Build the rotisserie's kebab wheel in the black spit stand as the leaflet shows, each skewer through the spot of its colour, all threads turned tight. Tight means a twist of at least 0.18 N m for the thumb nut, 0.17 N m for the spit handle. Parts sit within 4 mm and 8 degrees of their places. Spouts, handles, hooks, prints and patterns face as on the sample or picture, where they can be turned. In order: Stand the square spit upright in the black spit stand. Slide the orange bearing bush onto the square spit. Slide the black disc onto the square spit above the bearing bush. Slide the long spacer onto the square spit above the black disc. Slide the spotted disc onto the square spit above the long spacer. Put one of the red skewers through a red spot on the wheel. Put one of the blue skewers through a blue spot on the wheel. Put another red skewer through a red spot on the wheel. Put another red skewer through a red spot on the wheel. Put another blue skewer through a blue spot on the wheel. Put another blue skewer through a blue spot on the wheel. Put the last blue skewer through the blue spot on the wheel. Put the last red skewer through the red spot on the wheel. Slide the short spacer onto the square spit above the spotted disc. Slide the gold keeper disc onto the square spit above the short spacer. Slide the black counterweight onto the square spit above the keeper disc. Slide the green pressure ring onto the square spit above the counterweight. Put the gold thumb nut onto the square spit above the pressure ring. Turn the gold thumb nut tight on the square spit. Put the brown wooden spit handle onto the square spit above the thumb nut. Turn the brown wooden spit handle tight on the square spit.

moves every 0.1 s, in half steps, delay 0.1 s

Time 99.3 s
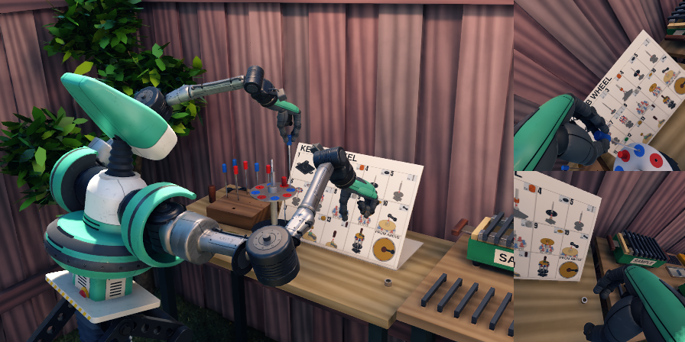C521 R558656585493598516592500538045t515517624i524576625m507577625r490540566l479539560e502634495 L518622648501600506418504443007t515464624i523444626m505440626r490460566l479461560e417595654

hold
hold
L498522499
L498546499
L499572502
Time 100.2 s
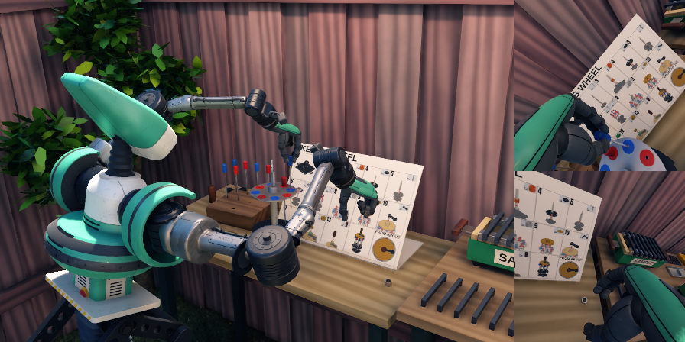C521 R558656585493598516592500538045t515517624i524576625m507577625r490540566l479539560e502634495 L518643648501600506418504443007t515464624i523444626m505440626r490460566l479461560e417600661

L500550500e503516510
L500530500e502510505
L500518500
L498512499
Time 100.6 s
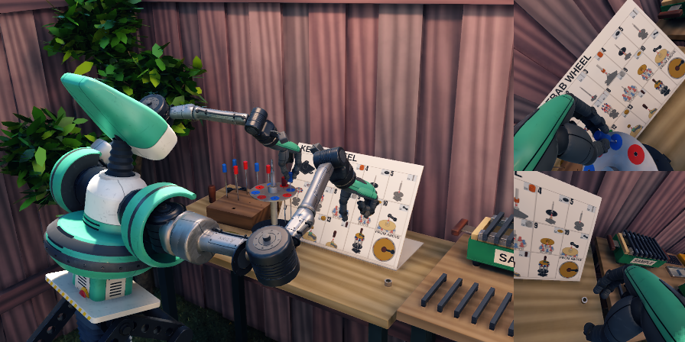C521 R558656585493598516592500538045t515517624i524576625m507577625r490540566l479539560e502634495 L518652648500600506418504443007t515464624i523444626m505440626r490460566l479461560e417603662

L498516499
L500510500
hold
hold
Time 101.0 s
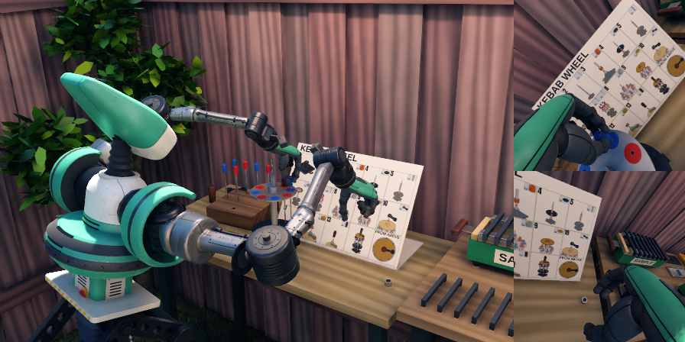C521 R558656585493598516592500538045t515517624i524576625m507577625r490540566l479539560e502634495 L518655648501600506418504443007t515464624i523444626m505440626r490460566l479461560e417603662

hold
L498514499
L498528499
L500524500
L500508500
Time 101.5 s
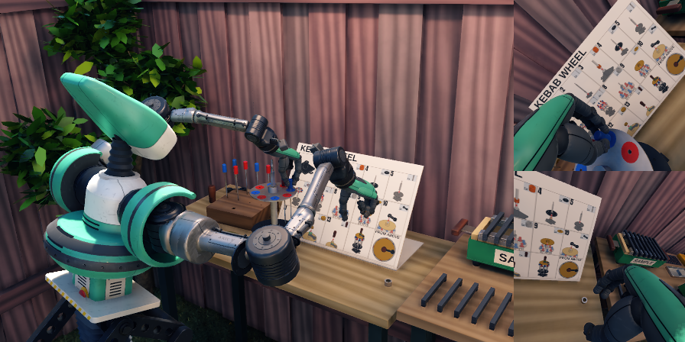C521 R558656585493598516592500538045t515517624i524576625m507577625r490540566l479539560e502634495 L518659648500600506418504443007t515464624i523444626m505440626r490460566l479461560e418605663

L500500500
hold
Lt501493498i499504499m500503499
Lt500498500i500501500m500501500
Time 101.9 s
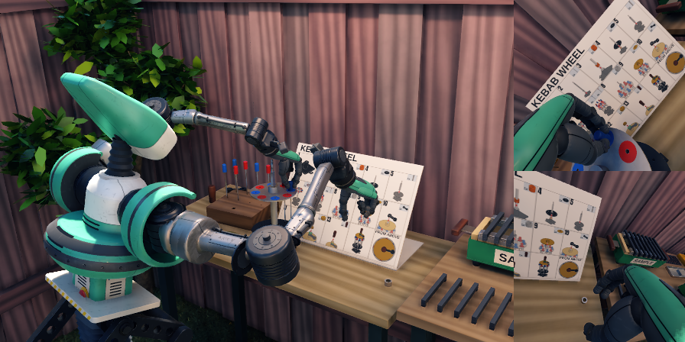C521 R558656585493598516592500538045t515517624i524576625m507577625r490540566l479539560e502634495 L518659648501600506418504443007t515464624i523444626m505440626r490460566l479461560e418605663

L500498500t500501500i500499500m500499500
L498496499t500501500m500499500
L498494499t500502500i500498500m500498500
L500476500t500502500i500497500m500497500
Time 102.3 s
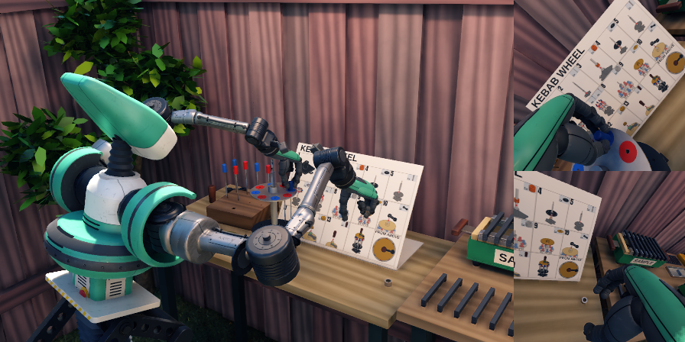C521 R558656585493598516592500538045t515517624i524576625m507577625r490540566l479539560e502634495 L518659648500600506418504443010t514465625i523442626m505438626r490460566l479461560e418605663

L499456502t500505500i500493500m500494500
L500448504t501509499i500489499m500492499e493480491
L499454513t501508500m501495499
L503468525498502499500i500495500m501498499
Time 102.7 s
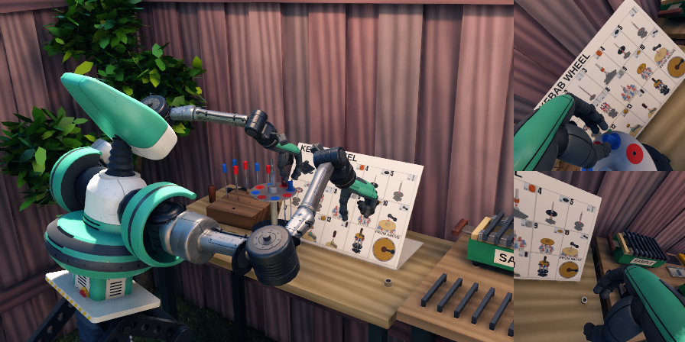C521 R558656585493598516592500538045t515517624i524576625m507577625r490540566l479539560e502634495 L518650649501600506418504443025t515472624i523434625m505431626r490460566l479461560e417602662

L506480541i501499500
L510492564498504499500
L513496582
L514500598498504499500
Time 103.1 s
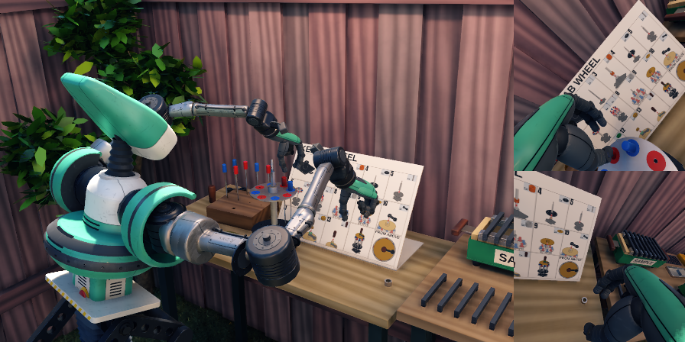C521 R558656585493598516592500538045t515517624i524576625m507577625r490540566l479539560e502634495 L520647659501600505416504445030t515476625i524431625m506431625r490460566l479461560e416605665

L510504607497506501500e499526519
L502508610e495526519
L492512609498504499500e491526524
L479520603498506499500e480524531
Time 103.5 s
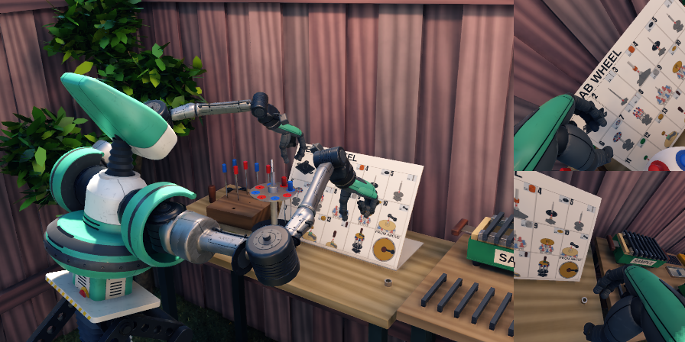C521 R558656585493598516592500538045t515517624i524576625m507577625r490540566l479539560e502634495 L521648681500600503415502448030t515476625i524431625m506431625r490460566l479461560e415610669

L468522599e470522538
L454528596500504500500e458524542
L446532590498506499500e455522545
L441534586
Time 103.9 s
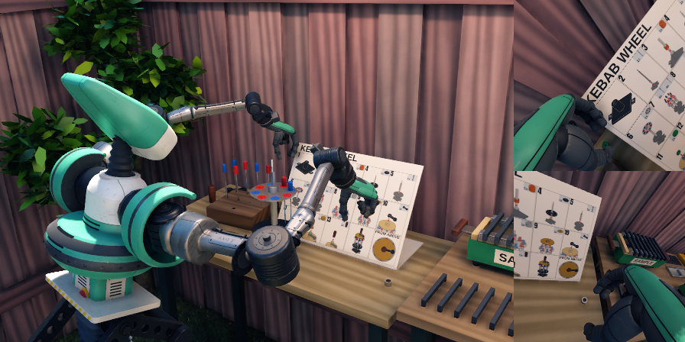C521 R558656585493598516592500538045t515517624i524576625m507577625r490540566l479539560e502634495 L514653701501600502413502451030t515476625i524431625m506431625r490460566l479461560e407615678

L444534579498504499500
L454528564
L466524545499504502500
L479524526
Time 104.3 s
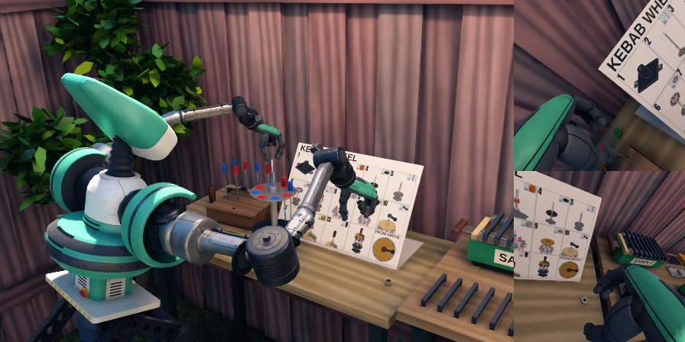C521 R558655585494598516592500538045t515517624i524576625m507577625r490540566l479539560e502634495 L503660716501600501411501454030t515476625i524431625m506431625r490460566l479461560e399620684

L490524513
L496516505
hold
hold
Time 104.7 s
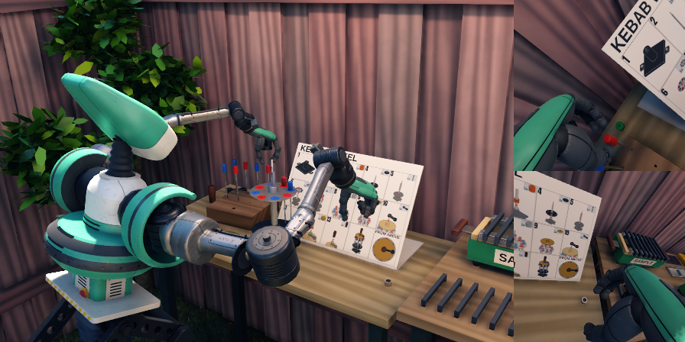C521 R558656585493598516592500538045t515517624i524576625m507577625r490540566l479539560e502634495 L501664719500600501411500454030t515476625i524431625m506431625r490460566l479461560e398622685

hold
hold
L500514500t500496500i500502500m500503500
L500528500t500494500i500505500m500505500
L500536500t500494500
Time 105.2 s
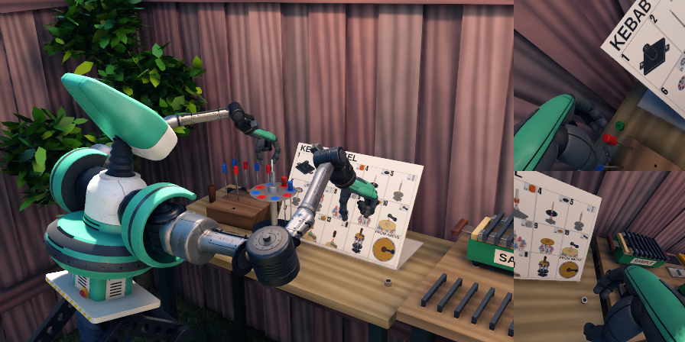C521 R558656585493598516592500538045t515517624i524576625m507577625r490540566l479539560e502634495 L501666719500600501411501455024t515473625i524433625m506433625r490460566l479461560e398623685

L500530500t500495500i500505500m500505500
L500518500t500495500i500505500m500505500
Lt500495500i500505500m500505500
Lt500495500i500505500m500505500
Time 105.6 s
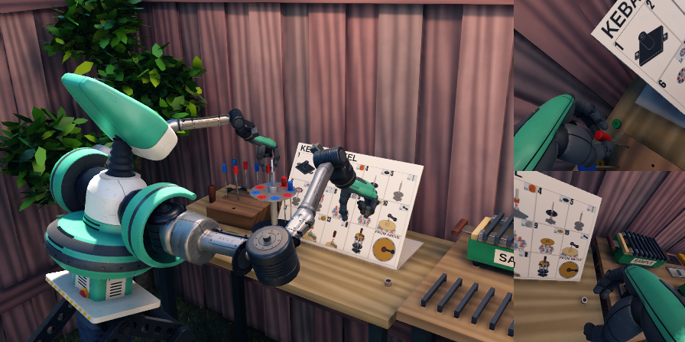C521 R558656585493598516592500538045t515517624i524576625m507577625r490540566l479539560e502634495 L502671719500600501411501454012t515466625i524439625m506439625r490460566l479461560e398625685

Li500505500m500505500
Lt500500499i500505500m500500499
Li500506500m500499499
Lt501489497i498505498m499505498
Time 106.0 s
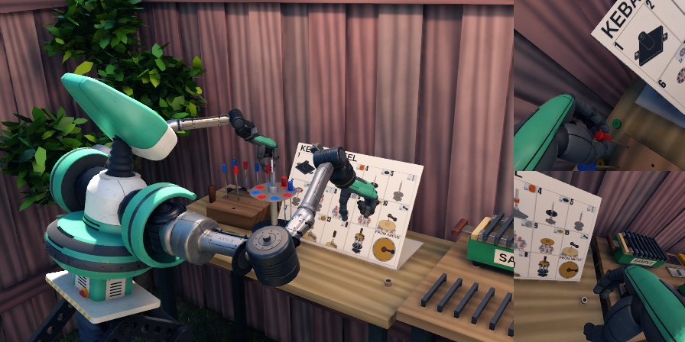C521 R558656585493598516592500538045t515517624i524576625m507577625r490540566l479539560e502634495 L501671719500600501411501454010t515467625i524445626m506440625r490460566l479461560e398625685

Lt500489498i498506498m499503500
Li498503499m499503500
Li498506498m499504500
Li498505498m499504499
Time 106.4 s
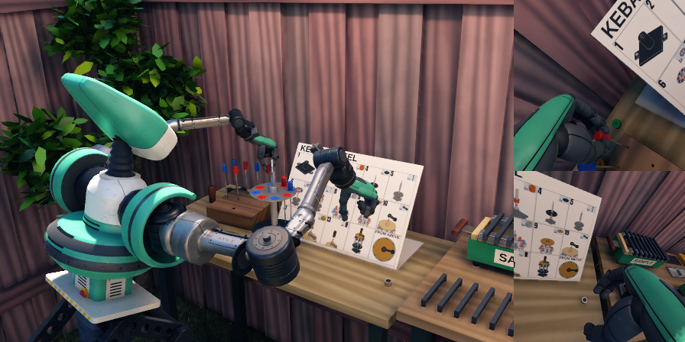C521 R558656585493598516592500538045t515517624i524576625m507577625r490540566l479539560e502634495 L501671719500600501411501454007t515464625i523445626m504440626r490460566l479461560e398625685

hold
Li498505498
hold
hold
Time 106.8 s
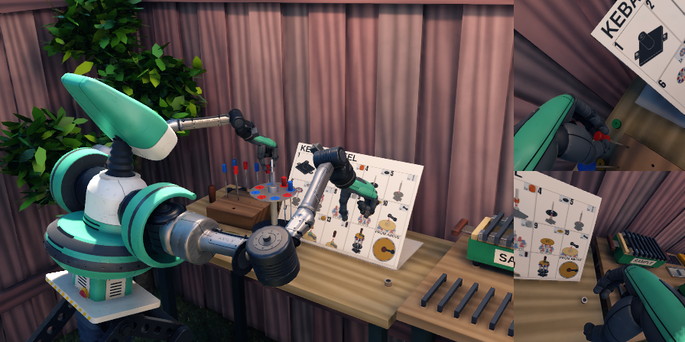C521 R558656585493598516592500538045t515517624i524576625m507577625r490540566l479539560e502634495 L501671719500600501411501454007t514465625i522445626m504441626r490460566l479461560e398625685

hold
L500476500e502482494
L500450500498500499500
L501428498
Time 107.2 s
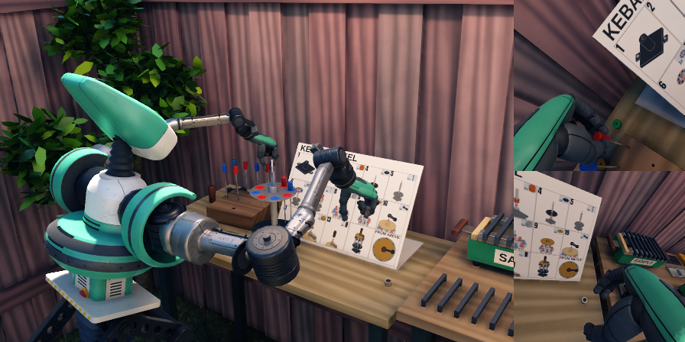C521 R558655585493598516592500538045t515517624i524576625m507577625r490540566l479539560e502634495 L502666719500600501411501454007t514465625i521445626m504441626r490460566l479461560e398622685

L500426496
L503422480500502500500
L508424458
L509424437500504500500
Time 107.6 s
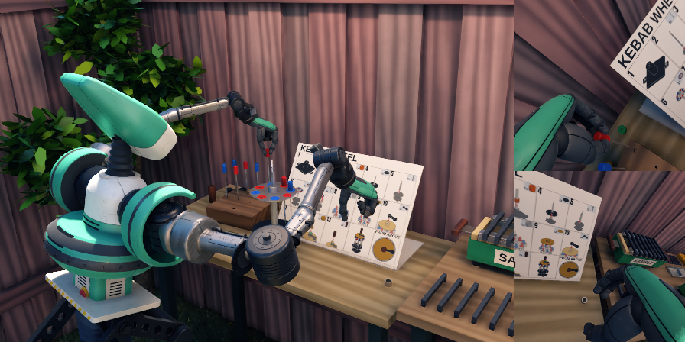C521 R558656585493598516592500538045t515517624i524576625m507577625r490540566l479539560e502634495 L502651715501600500411501455007t514465625i521445626m504441626r490460566l479461560e400616682

L512422425e503456480
L512422419500504500500
L513424417
L514422420498504499500
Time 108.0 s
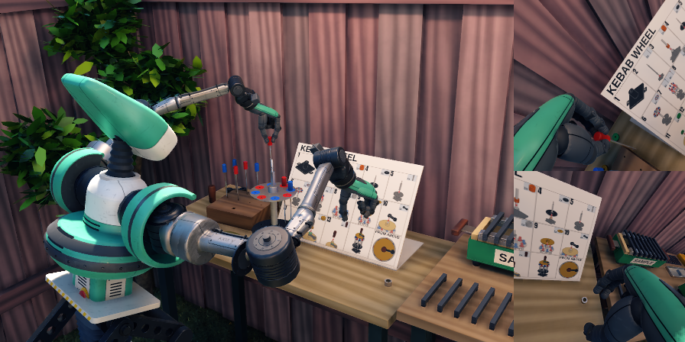C521 R558656585494598516592500538045t515517624i524576625m507577625r490540566l479539560e502634495 L505635699501600500410501457007t514465625i521445626m504441626r490460566l479461560e401608678

L514424420497504501500
L512424419497504501500
L512424419500504500500e522460459
L512424419500504500500e522460453
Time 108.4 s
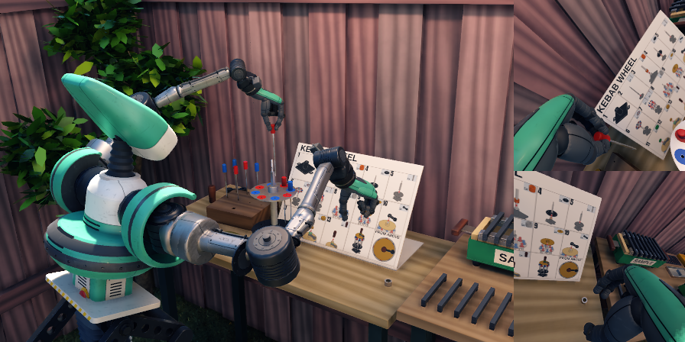C521 R558656585493598516592500538045t515517624i524576625m507577625r490540566l479539560e502634495 L508619682501600500408500460007t514465625i521445626m504441626r490460566l479461560e405600671

L513426417498504499500e526464450
L515440411498506499500e528472451
L516456403498506499500
L516490399
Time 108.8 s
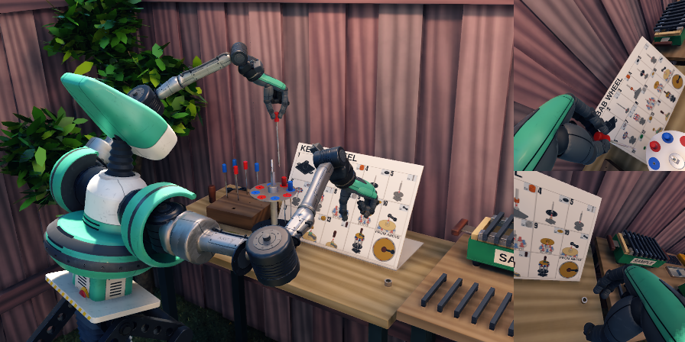C521 R558656585493598516592500538045t515517624i524576625m507577625r490540566l479539560e502634495 L511607663501600499407500463007t514465625i521445626m504441626r490460566l479461560e411594661

L516520399500504500500
L515542405500504500500
L514552413497504501500e508500490
L511550438
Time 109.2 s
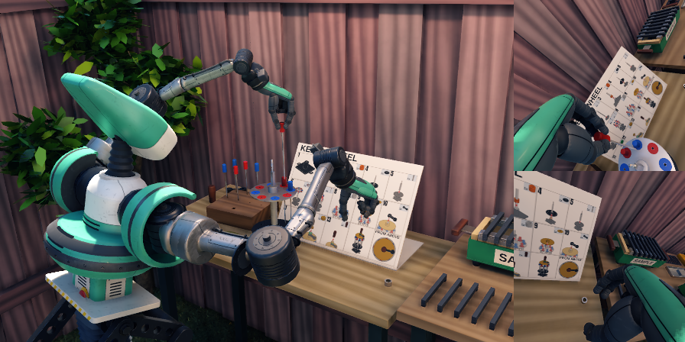C521 R558656585493598516592500538045t515517624i524576625m507577625r490540566l479539560e502634495 L514614644500600498406500465007t514465625i521445626m504441626r490460566l479461560e413594658

L506538462498502499500
L502522484
L500508496
hold
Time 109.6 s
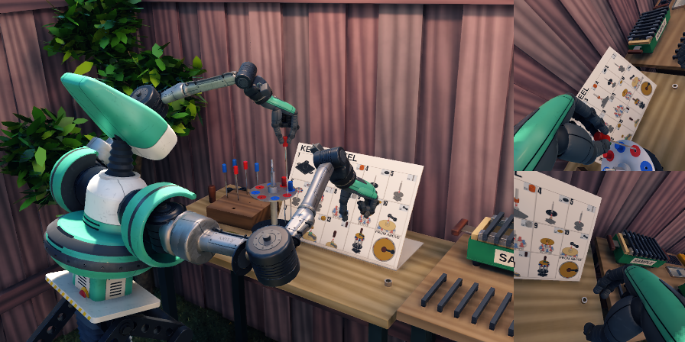C521 R558656585493598516592500538045t515517624i524576625m507577625r490540566l479539560e502634495 L515619638501600498406500466007t514465625i521445626m504441626r490460566l479461560e413594658

hold
hold
L501500498506500502500
L503500497509500504500
L504502495
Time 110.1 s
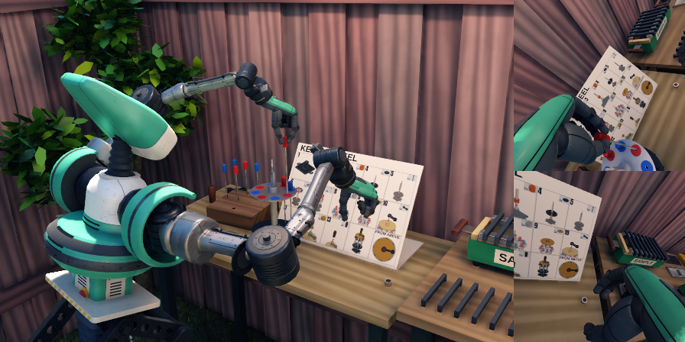C521 R558656585493598516592500538045t515517624i524576625m507577625r490540566l479539560e502634495 L515620638499600501406499466007t514465625i521445626m504441626r490460566l479461560e414594657

L501502498
L500510500
L499514502
hold
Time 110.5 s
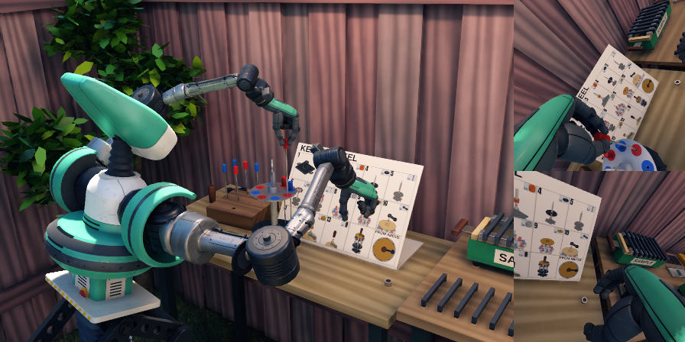C521 R558656585493598516592500538045t515517624i524576625m507577625r490540566l479539560e502634495 L515622638499600502406500466007t514465625i521445626m504441626r490460566l479461560e415594657

hold
L498500499
L498500499
L500504500
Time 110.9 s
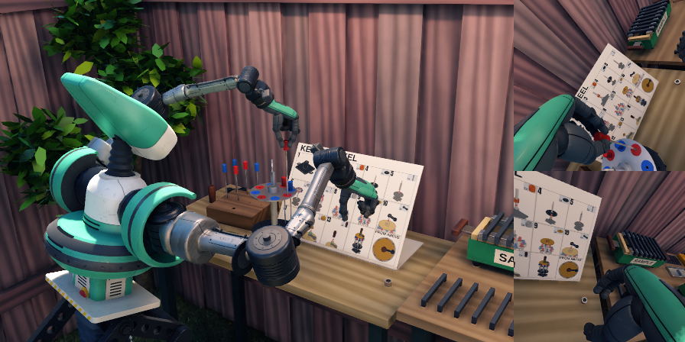C521 R558656585493598516592500538045t515517624i524576625m507577625r490540566l479539560e502634495 L515622638499600502406500466007t514465625i521445626m504441626r490460566l479461560e414594657

L500522500
L498546499
L498570499e496516522
L500584500e498518521
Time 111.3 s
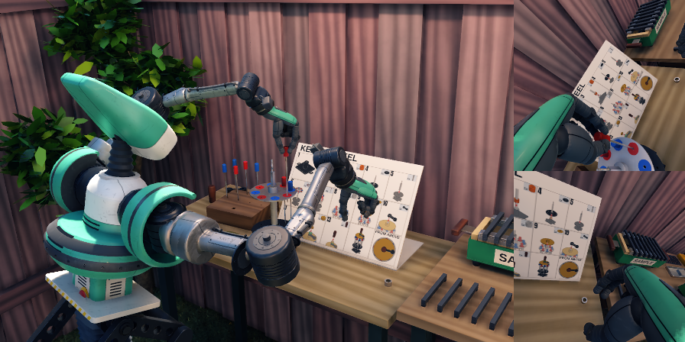C521 R558656585493598516592500538045t515517624i524576625m507577625r490540566l479539560e502634495 L515631638499600502406500466007t514465625i521445626m504441626r490460566l479461560e414597660

L500590500499500502500e501522520
L498588499e504524519
L498570499e501520515
L498550499e501512509
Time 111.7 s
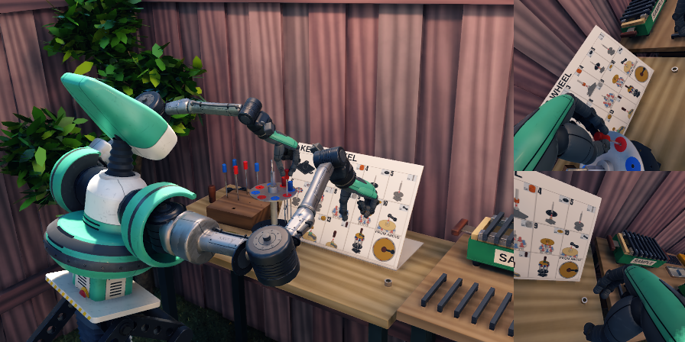C521 R558656585493598516592500538045t515517624i524576625m507577625r490540566l479539560e502634495 L515648638498600501406499466007t514465625i521445626m504441626r490460566l479461560e414601664

L500530500e502510505
L500516500e501504503
L498516499
L498514499
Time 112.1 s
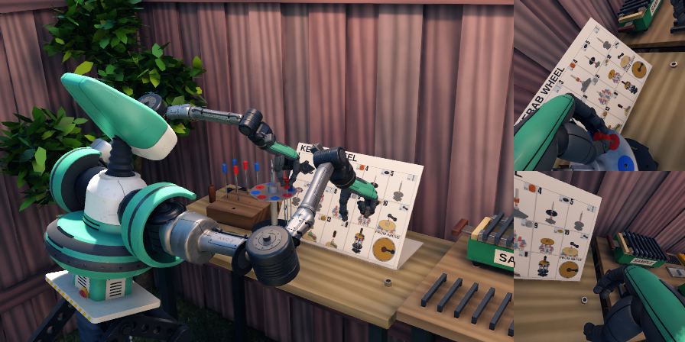C521 R558655585494598516592500538045t515517624i524576625m507577625r490540566l479539560e502634495 L515653638498600501406499466007t514465625i521445626m504441626r490460566l479461560e414602665

L498512499
hold
hold
L500498500
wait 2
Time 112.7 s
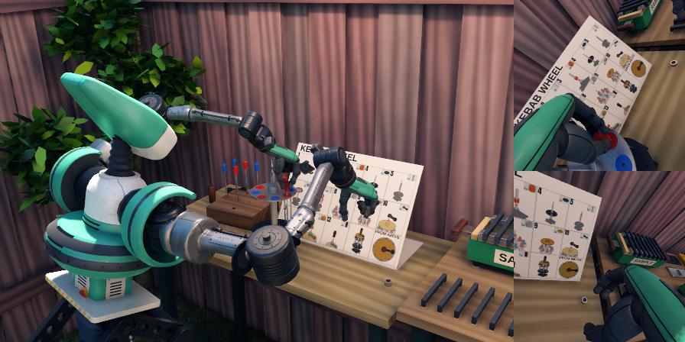C521 R558656585493598516592500538045t515517624i524576625m507577625r490540566l479539560e502634495 L515655638498600501406499466007t514465625i521445626m504441626r490460566l479461560e415603665

L500516500
L500528500
L498524499
hold
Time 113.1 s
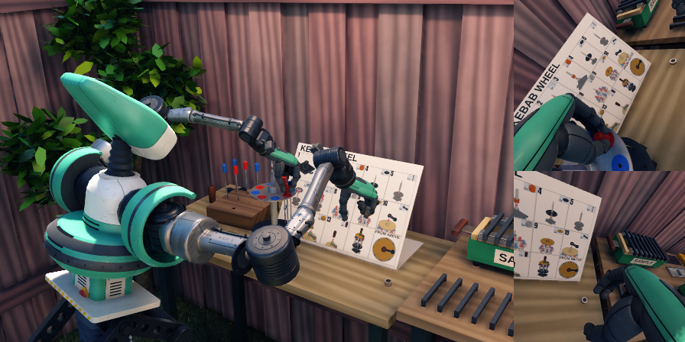C521 R558656585493598516592500538045t515517624i524576625m507577625r490540566l479539560e502634495 L515659638498600501406498466007t514465625i521445626m504441626r490460566l479461560e415604666

hold
hold
Lt500496499i500501499m500502499
L500498500t501500500i500501500m500501500
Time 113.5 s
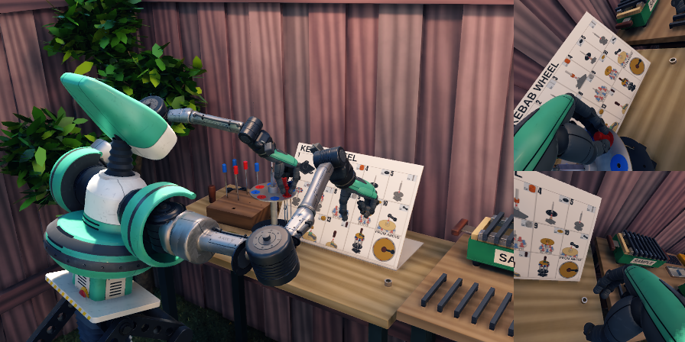C521 R558656585493598516592500538045t515517624i524576625m507577625r490540566l479539560e502634495 L515659638498600501406499466007t514465625i522444626m503441626r490460566l479461560e415604666

Lt500501500i500499500m500499500
L500494500t500502500i499499500m500498500
L500474500t500502500i499498500m500497500
L499452502t500503500i500497500m500497500
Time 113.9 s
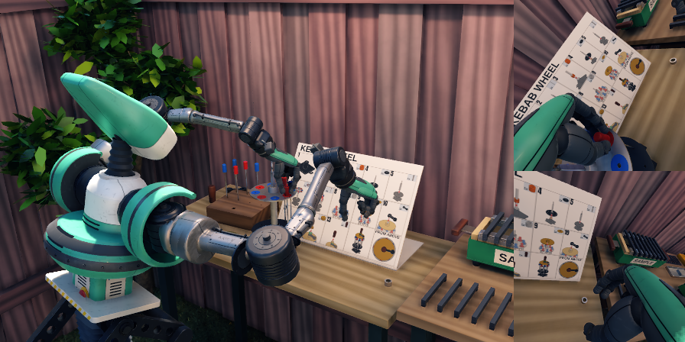C521 R558656585493598516592500538045t515517624i524576625m507577625r490540566l479539560e502634495 L515657638498600501406498466011t515467625i521443626m503439626r490460566l479461560e415604665

L497434503t500507500i501491500m501493500
L492426510t500509499i502489499m502492499e488476493
L487414523t500506499m502495499e480472497
L480404540e473474503
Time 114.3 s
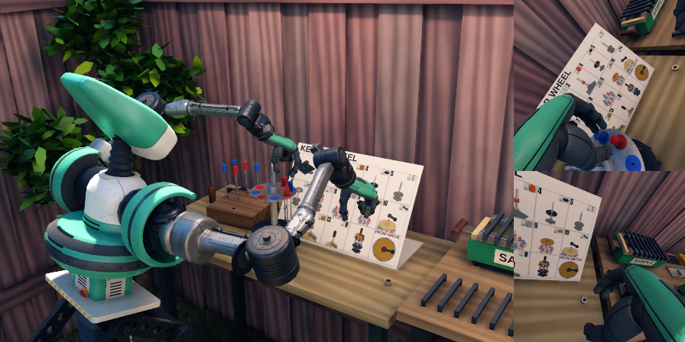C521 R558656585493598516592500538045t515517624i524576625m507577625r490540566l479539560e502634495 L514642640498600501406499466028t515475625i523432625m505431626r490460566l479461560e412599664

L473402554i501499500m501500500e466478510
L465416564e461484517
L456450580e454494531
L451488593499500497500e443510549
